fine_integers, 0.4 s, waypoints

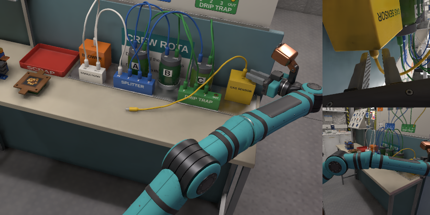R 1046 -220 131, 25 96 -10, -97 26 0, 20. Camera -41 -331 860, 69 29 -67, 45 -89 7
104609,-21966,13135,-10814,14046,9746,2026

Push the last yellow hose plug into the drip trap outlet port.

96964,-21189,15529,-9304,17758,6373,2326
